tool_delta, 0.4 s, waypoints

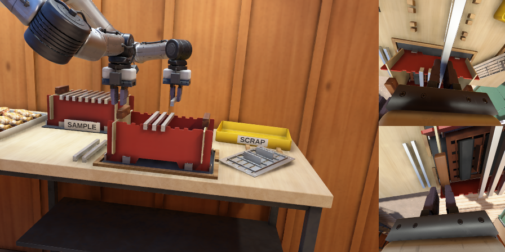R -211 191 1012, 0 100 0, 99 0 -11, 16. L -35 194 1170, 1 100 0, 99 -1 -12, 11. Base. Camera 1219, 2 25 97, 100 -7 0

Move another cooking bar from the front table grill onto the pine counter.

R508598504500500500500 L568487583500500500494
